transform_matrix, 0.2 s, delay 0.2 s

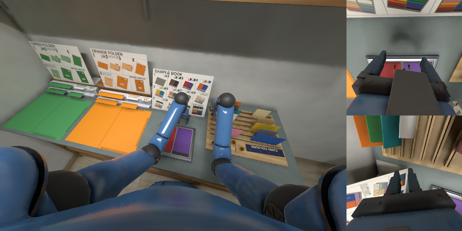R 588 -234 120, 40 -3 -91, -91 -11 -40, 22. L 550 -18 63, 8 -1 -100, -36 -93 -2, 94. Base. Camera 103 4 731, 58 3 -81, 6 -100 0
right matrix: 0.086 -0.911 0.404 0.588 -0.994 -0.105 -0.026 -0.234 0.067 -0.399 -0.914 0.120; gripper: 0.022
left matrix: 0.931 -0.355 0.080 0.550 -0.355 -0.935 -0.011 -0.018 0.079 -0.019 -0.997 0.063; gripper: 0.094
base: 0.000 0.000 0.000

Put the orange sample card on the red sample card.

right matrix: -0.074 -0.983 0.169 0.664 -0.985 0.046 -0.164 -0.280 0.154 -0.179 -0.972 0.136
left matrix: 0.931 -0.355 0.080 0.550 -0.355 -0.935 -0.011 -0.018 0.078 -0.018 -0.997 0.063
base: 0.000 0.000 0.001
